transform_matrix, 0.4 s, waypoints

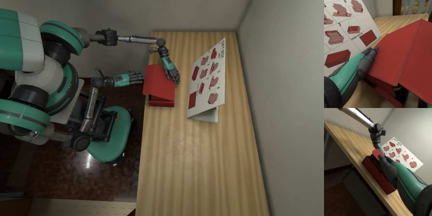R 347 181 880, 29 19 -94, 78 53 34, 28, tips 55 104 74, 27 144 97, 4 150 106, -18 145 98, -40 123 85. L 537 302 815, -20 -38 -90, -84 54 -5, 31, tips 56 -104 74, 27 -146 94, 4 -153 102, -17 -144 98, -40 -123 85. Base. Camera 658 -323 1758, -10 39 -92, 98 17 -3
right matrix: -0.559 0.777 0.290 0.347 0.829 0.528 0.185 0.181 -0.009 0.344 -0.939 0.880; gripper: 0.028; thumb: 0.055 0.104 0.074; index: 0.027 0.144 0.097; middle: 0.004 0.150 0.106; ring: -0.018 0.145 0.098; little: -0.040 0.123 0.085
left matrix: -0.511 -0.837 -0.196 0.537 -0.745 0.545 -0.384 0.302 0.428 -0.050 -0.902 0.815; gripper: 0.031; thumb: 0.056 -0.104 0.074; index: 0.027 -0.146 0.094; middle: 0.004 -0.153 0.102; ring: -0.017 -0.144 0.098; little: -0.040 -0.123 0.085
base: 0.000 0.000 0.000

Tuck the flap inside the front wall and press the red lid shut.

right matrix: -0.546 0.784 0.294 0.350 0.838 0.512 0.192 0.184 0.000 0.351 -0.936 0.851; thumb: 0.056 0.103 0.074; index: 0.027 0.143 0.097; middle: 0.004 0.153 0.102; ring: -0.018 0.145 0.097
left matrix: -0.515 -0.833 -0.205 0.534 -0.744 0.552 -0.375 0.302 0.425 -0.041 -0.904 0.813; gripper: 0.027; thumb: 0.058 -0.102 0.075; index: 0.027 -0.138 0.103
